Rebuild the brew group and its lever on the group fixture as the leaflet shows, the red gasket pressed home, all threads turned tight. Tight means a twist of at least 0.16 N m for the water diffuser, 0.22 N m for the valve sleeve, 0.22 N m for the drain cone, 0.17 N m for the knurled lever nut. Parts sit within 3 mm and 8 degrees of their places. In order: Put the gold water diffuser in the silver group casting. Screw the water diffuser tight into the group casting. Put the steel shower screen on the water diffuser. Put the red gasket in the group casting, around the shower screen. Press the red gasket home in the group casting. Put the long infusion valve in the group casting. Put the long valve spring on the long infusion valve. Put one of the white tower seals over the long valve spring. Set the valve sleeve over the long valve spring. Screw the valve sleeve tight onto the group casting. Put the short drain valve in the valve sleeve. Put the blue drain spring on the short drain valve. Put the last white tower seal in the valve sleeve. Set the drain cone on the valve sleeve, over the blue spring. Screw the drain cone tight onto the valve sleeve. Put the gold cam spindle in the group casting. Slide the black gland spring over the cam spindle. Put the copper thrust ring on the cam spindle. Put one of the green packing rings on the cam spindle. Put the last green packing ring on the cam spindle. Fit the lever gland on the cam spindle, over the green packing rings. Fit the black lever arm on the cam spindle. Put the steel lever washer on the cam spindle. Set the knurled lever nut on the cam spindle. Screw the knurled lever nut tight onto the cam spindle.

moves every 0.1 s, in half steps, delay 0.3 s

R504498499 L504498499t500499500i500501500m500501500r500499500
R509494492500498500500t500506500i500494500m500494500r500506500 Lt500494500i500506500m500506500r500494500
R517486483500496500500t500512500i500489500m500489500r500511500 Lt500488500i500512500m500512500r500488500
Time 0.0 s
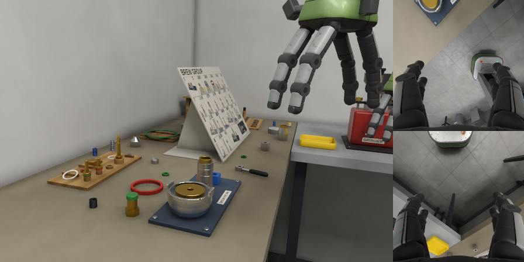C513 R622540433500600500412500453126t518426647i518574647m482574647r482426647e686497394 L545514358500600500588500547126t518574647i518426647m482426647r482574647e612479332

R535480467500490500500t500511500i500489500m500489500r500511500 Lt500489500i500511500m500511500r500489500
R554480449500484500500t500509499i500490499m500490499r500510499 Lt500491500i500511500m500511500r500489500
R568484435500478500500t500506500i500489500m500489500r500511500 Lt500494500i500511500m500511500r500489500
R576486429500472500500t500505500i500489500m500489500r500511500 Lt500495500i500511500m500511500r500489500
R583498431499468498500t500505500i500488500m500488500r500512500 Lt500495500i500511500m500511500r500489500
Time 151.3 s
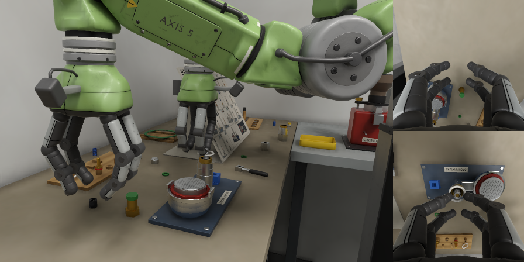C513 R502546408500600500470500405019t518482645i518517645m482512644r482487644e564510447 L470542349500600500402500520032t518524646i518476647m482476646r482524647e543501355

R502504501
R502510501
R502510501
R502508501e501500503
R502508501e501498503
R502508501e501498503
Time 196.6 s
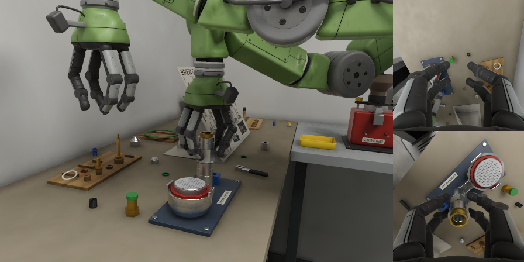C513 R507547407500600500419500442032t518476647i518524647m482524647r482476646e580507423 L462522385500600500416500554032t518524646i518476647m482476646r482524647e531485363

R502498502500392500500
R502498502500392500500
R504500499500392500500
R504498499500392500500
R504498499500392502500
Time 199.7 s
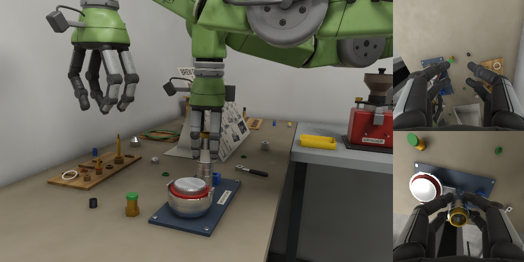C513 R507547407500600500512500599014t519485647i518515646m482515646r482485646e583492424 L462522385500600500416500554032t518524646i518476647m482476646r482524647e531485363

R502496500500558502500t499519491
R502496500500584502500
R502496502500600502500
R502496502500606500500
R502496502500606500500
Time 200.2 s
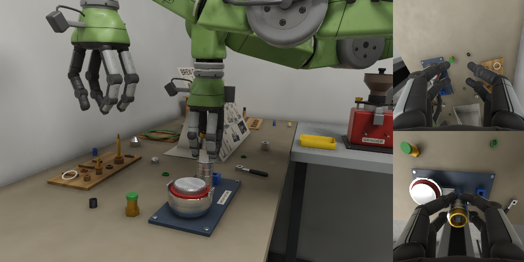C513 R507548408500600500532499595007t520489645i518512645m482511645r482488645e582493424 L462522385500600500416500554032t518524646i518476647m482476646r482524647e531485363

R502496502500606502500t498517491i500473485m500474486r500527486
R502496502500608502500
R502496502500608500500t498516492i501473486r501526487
R502496502500608500500i501474486m501475487
R502496502502608500500
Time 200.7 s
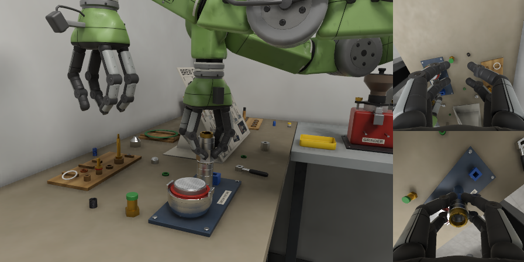C513 R507548407500600500595500532007t520490645i518512645m482511645r482488645e582497424 L462522385500600500416500554032t518524646i518476647m482476646r482524647e531485363

R502496502502608500500t498515493i501475487r501525488
R502496502500606500500t498514493i501475487m501476488r501524488
R504496501500606500500m501477488r501523488
R504498501500606500500t498513494i501477489m501478489r501522489
R504498501502606500500t498512494i501478489m501479490r501521490
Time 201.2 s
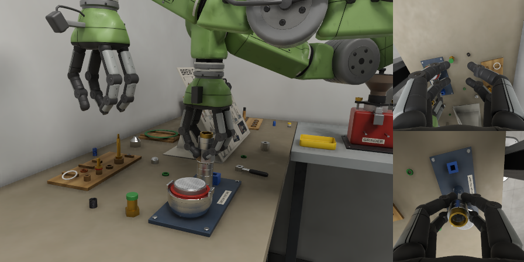C513 R507548407500600500581500442007t520489645i518512645m482511645r482488645e581501423 L462522385500600500416500554032t518524646i518476647m482476646r482524647e531485363

R504498501500606500500i501478489m501480490r501520490
R504498501500608500500t498512495i501479490m501480491r501520491
R504498501500608500500i501479490m501481491r501519491
R504498501500606498500t498511495i501480490m501481491r501519491
R504498501500606498500i501480491m501481491r501518491
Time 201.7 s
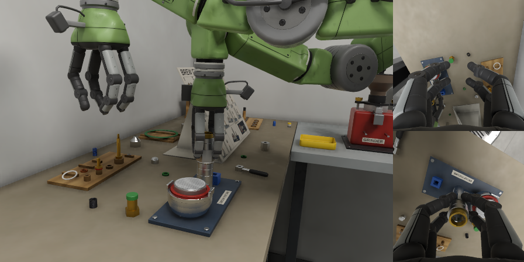C513 R507548407500600500501500400007t520489645i518513645m482511645r482488645e581504423 L462522385500600500416500554032t518524646i518476647m482476646r482524647e531485363

R504498501500584500500t498510495i501481492m501482492r501517492
R504498501500546500500i501482492m501483493r501517493
Rt498509496i502483492m502484493r502516493
Ri502483492m502484493r502516493
Ri502483492m502484493r502515493
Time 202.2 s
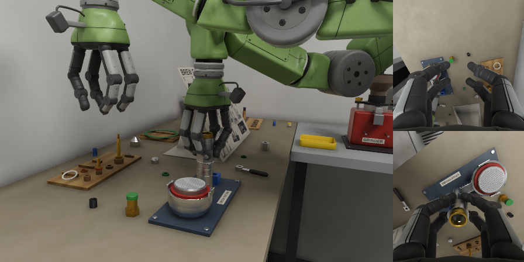C513 R507548407500600500426500433007t520489645i518513645m482511645r482488645e580507423 L462522385500600500416500554032t518524646i518476647m482476646r482524647e531485363

R504498501500508500500i502484493m502485493r502515493
R504498501500526500500t498508496i502484493m502485493r502515493
R504498501500530500500i502484493m502485493r502515494
Ri502484493m502485493r502515494
Rt498509496i502483492m502484493r502516493
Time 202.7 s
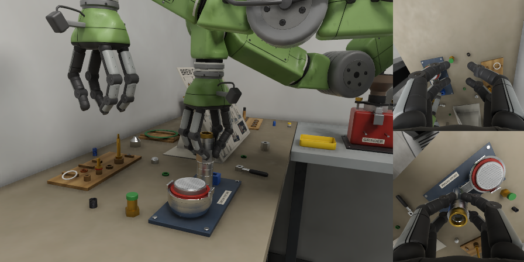C513 R507548408500600500418500443008t519489645i518513646m482512646r482488645e580507423 L462522385500600500416500554032t518524646i518476647m482476646r482524647e531485363

Rt498510496i502482492m502483493r502517493
Ri502482491m502483492r502517492
R504498501500510500500i502482492m502483493r502517493
R504498501500526500500t498509496i502483492m502484493r502516493
R504498501500530500500i502484493m502485493r502515493
Rt498508496i502484493m502485493r502514493
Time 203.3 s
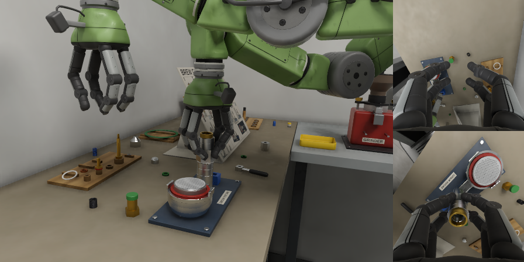C513 R507548408500600500411500455008t519489646i518513646m482512646r482488645e580507423 L462522385500600500416500554032t518524646i518476647m482476646r482524647e531485363

Ri502485493m502486494r502514494
Ri502485493m502486494r502514494
Rt498509496i502483492m502484493r502515493
R504498501500510500500t498510495i502482491m502483492r502517492
R504498501500528500500i502482491m502483492r502517492
R504498501498530500500i502482491m502483492r502517492
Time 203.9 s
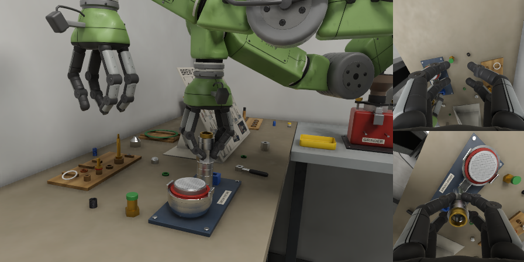C513 R507548408500600500405500469008t519489645i518513646m482512646r482488645e579508423 L462522385500600500416500554032t518524646i518476647m482476646r482524647e531485363

R504496501498518500500t498511495i502481491m502482491r502518491
Ri502480490m502481491r502519491
Ri502480490m502480491r502519491
Ri502480490m502481491r502519491
R504496501500510500500i502480490m502481491r502519491
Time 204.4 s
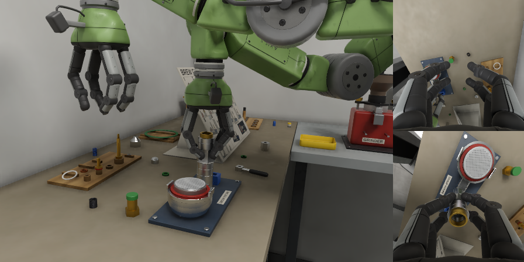C513 R507548408500600500401500484008t519489645i518513646m482512646r482488645e579508423 L462522385500600500416500554032t518524646i518476647m482476646r482524647e531485363

R504496501500526500500i503480490m503481491r503519491
R504496501500528500500i503480490m503481491r503519491
R504496501500518500500i503480490m503481491r503519491
Ri503480490m503481491r503519491
Ri503480490m503481491r503519491
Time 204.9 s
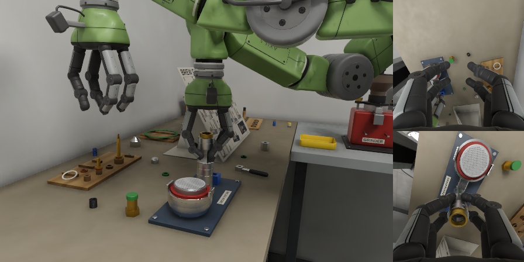C513 R507548408500600500400500496008t519489645i518513645m482512645r482488645e579508423 L462522385500600500416500554032t518524646i518476647m482476646r482524647e531485363

Ri503480490m503481491r503519491
R504496501500508502500i503480490m503481491r503518491
R504496501500526502500i503480490m503481491r503518491
R504496501500530500500i503480490m503481491r503519491
Ri503480490m503481491r503519491
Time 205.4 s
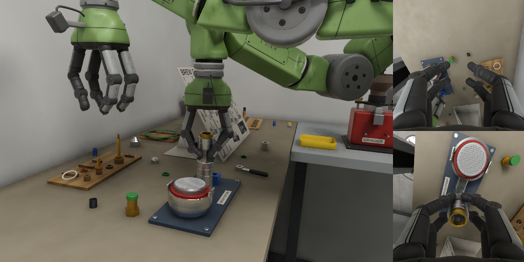C513 R507548408500600500400500501008t519489645i518513645m482512645r482488645e579508423 L462522385500600500416500554032t518524646i518476647m482476646r482524647e531485363

Ri503480490m503481491r503519491
Ri503480490m503481491r503519491
Ri503480490m503481491r503519491
R504496501498510500500i503480490m503481491r503519491
R504496501498526500500i503480490m503481491r503519491
R504496501500530500500i503480490m503481491r503519491
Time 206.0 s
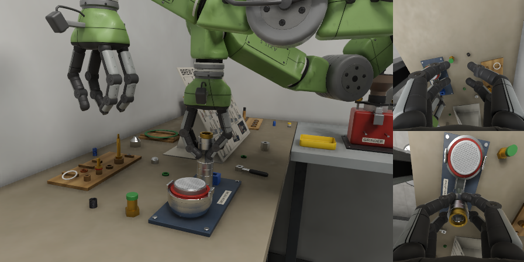C513 R507548408500600500401500516008t519489645i518513645m482512645r482488645e579509423 L462522385500600500416500554032t518524646i518476647m482476646r482524647e531485363

Ri503480490m503481491r503519491
R504496501500506502500i503480490m503481491r503519491
Ri503480490m503481491r503519491
Ri503480490m503481491r503519491
Ri503480490m503481491r503519491
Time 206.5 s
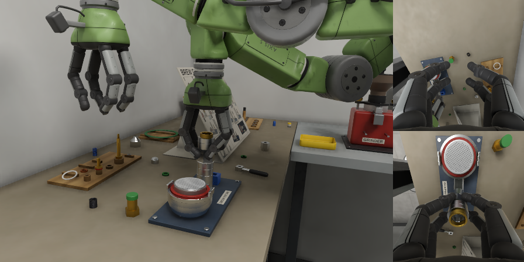C513 R507548408500600500405500531008t519489645i518513645m482512645r482488645e579509423 L462522385500600500416500554032t518524646i518476647m482476646r482524647e531485363

R504496501500510500500i503480490m503481491r503519491
R504496501500526500500i503480490m503481491r503519491
R504496501500530500500i503480490m503481491r503519491
Ri503480490m503481491r503519491
Ri503480490m503481491r503519491
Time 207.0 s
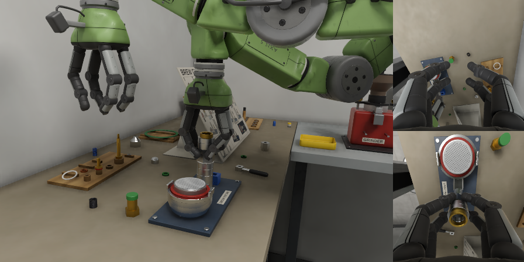C513 R507548408500600500407500536008t519489645i518513645m482512645r482488645e579509423 L462522385500600500416500554032t518524646i518476647m482476646r482524647e531485363

Ri503480490m503481491r503519491
Ri503480490m504481491r503519491
Rt499506498i502490496m502490496r502510496
Rt500499500i500499500m500499500r500501500
Ri500501500m500501500r500499500
R504498501498498500500t500498500i500501500m500501500r500499500
Rt499498500i500502500m500502500r500498500
R502498502500498500500t499497500i500502500m500502500r500497500
R502498502500488500500t499491500i500508500m500509500r500491500
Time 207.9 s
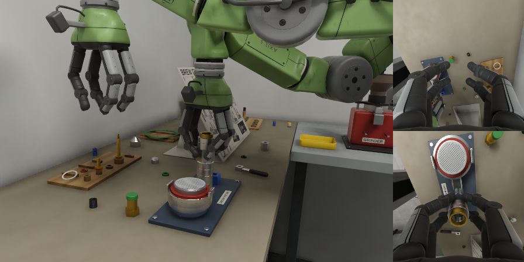C513 R507548408500600500411500546011t520487646i518515646m482514646r482487646e579510423 L462522385500600500416500554032t518524646i518476647m482476646r482524647e531485363

R502498500500468500500t499490500i500509500m500511500r500489500
R504498501500440500500t499492501i500509500
R504498501500414502500t500498500i500503500m500503500r500497500
R504500501500396500500t500501500
R502498500500392500500t500501500i500498500
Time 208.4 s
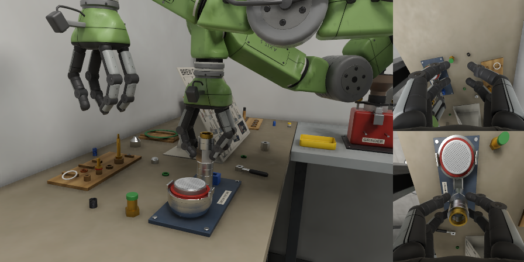C513 R507548408500600500405500531030t518477646i518523646m482523646r482477646e579509423 L462522385500600500416500554032t518524646i518476647m482476646r482524647e531485363

R502498500500392500500
R502498500500392500500r500501500
R502498500500390500500
R502498502500390500500
R504498501500390500500
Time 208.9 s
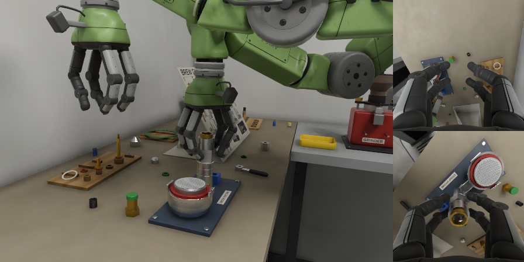C513 R507548408500600500418500443031t518476646i518524646m482524646r482476646e580507423 L462522385500600500416500554032t518524646i518476647m482476646r482524647e531485363

R504500501500392500500
R502498500500392500500
R502498500498392500500
R502498500498390500500
R504498501500390500500
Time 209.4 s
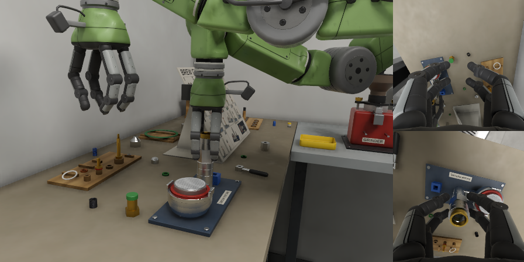C513 R507548408501600500500500400031t518476646i518523646m482524646r482477646e580505423 L462522385500600500416500554032t518524646i518476647m482476646r482524647e531485363

R504498501500392502500
R502498500500392502500
R502500500500392500500
R502498500500390500500
R504498501500390500500
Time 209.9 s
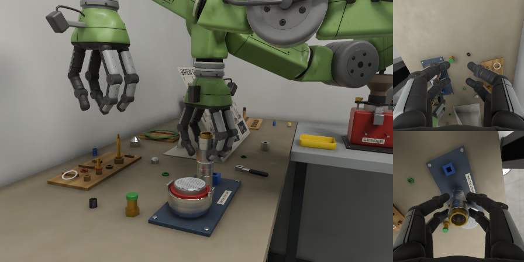C513 R507548408500600500577500436031t518476646i518523646m482524646r482477646e581502423 L462522385500600500416500554032t518524646i518476647m482476646r482524647e531485363

R504498501500390500500
R502498502500392500500
R502498500498392500500
R502498502498392500500
R504498501500392500500
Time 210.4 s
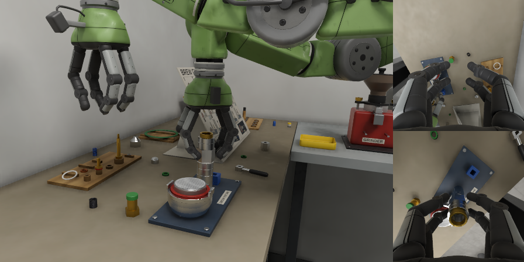C513 R507548408500600500593499537031t518476646i518523646m482524646r482477646e582498423 L462522385500600500416500554032t518524646i518476647m482476646r482524647e531485363

R504500501500390502500
R504500499500390502500
R502498500500414500500
R502498500500456500500
hold
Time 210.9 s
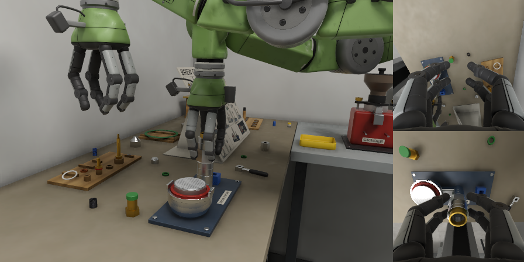C513 R507548408500600500522500597031t518476646i518523646m482524646r482477646e582495424 L462522385500600500416500554032t518524646i518476647m482476646r482524647e531485363

hold
R502498502
R504498501500500500500t500505500i500495500m500495500r500504500
Rt500510500i500490500m500490500r500509500
Rt500502499i500496499m500496499r500503499
Rt500509497i500486495m500486495r500514496
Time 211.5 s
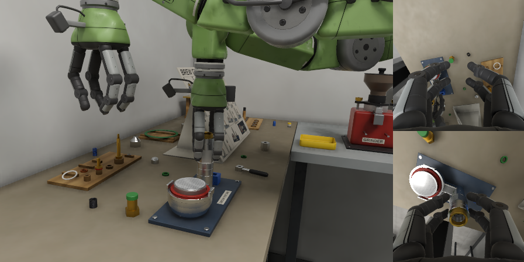C513 R507548407500600500493500600031t518476646i518523646m482524646r482477646e583493424 L462522385500600500416500554032t518524646i518476647m482476646r482524647e531485363

Rt500514494i500478490m500479491r500521491
Rt500508498i500488496m500490497r500511497
R502498500500506500500t500507497i500487495m500491497r500510496
R502498500500518500500t500509496i500485493m500488495r500513494
R502498500500532500500t500511495i500483492m500486493r500515493
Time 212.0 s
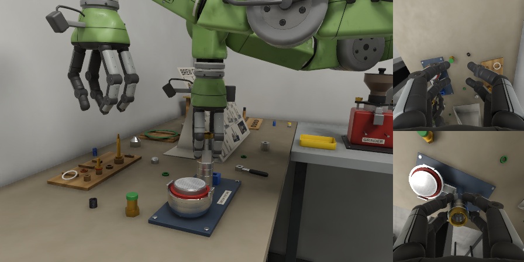C513 R507548408500600500493500600012t519486645i518514645m482512644r482487644e583493424 L462522385500600500416500554032t518524646i518476647m482476646r482524647e531485363

R502498500500546500500t499512495i500481492m500484493r500517493
R502498500500542502500
R502496502500524502500t499513495i500478490m500481492r500520491
Rt499515494i500475488m500478490r500523489
R502498500t499517491i500472485m500476487r500526486
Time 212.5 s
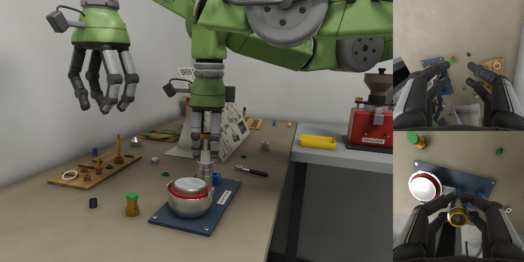C513 R507548408501600500514500599009t519487644i518513644m482512644r482488644e582494424 L462522386500600500416500554032t518524646i518476647m482476646r482524647e531485363

Rt499517491
R502498500500506500500t499518491i500471484m500475486r500528485
R502498500498518500500
R502498500498532500500
R502498500500546500500
R502498500500544500500
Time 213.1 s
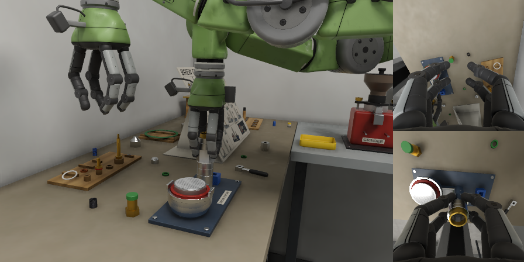C513 R507548408500600500526499597008t519488645i518512645m482511644r482488644e582495424 L462521386500600500416500554032t518524646i518476647m482476646r482524647e531485363

R502498500500524502500t499515493i501475487m501478489r501524488
Rt499516493i501473486m501476488r501526487
Rt499518491i501471484m501474486r501528485
Ri501471484m501474486r501528485
R502498502500506500500i501471484m501474486r501527485
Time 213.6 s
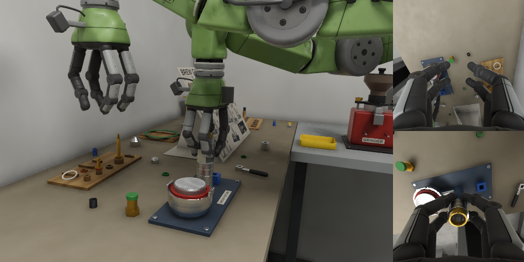C513 R507548408500600500553500585008t519488645i518512645m482511644r482488644e582496424 L462521385500600500416500554032t518524646i518476647m482476646r482524647e531485363

R502498502500518500500
R502498502500534500500
R502498502500548502500
R502498502500542502500
R502498502500524500500
hold
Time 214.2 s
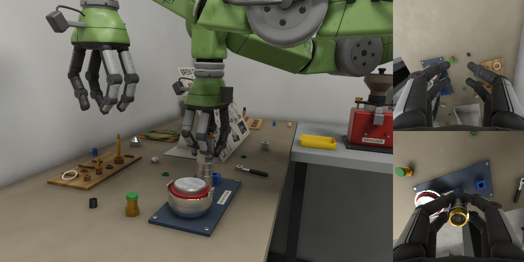C513 R507548408500600500560500580008t520489645i518512645m482511644r482488645e582496424 L462522385500600500416500554032t518524646i518476647m482476646r482524647e531485363

hold
R502498502500512502500
R502498502500524502500t498517492i501471484m501474486r501527485
R502498502500540500500i501471484m501474486r501527485
R502498502500548500500i501471484m501474486r501527485
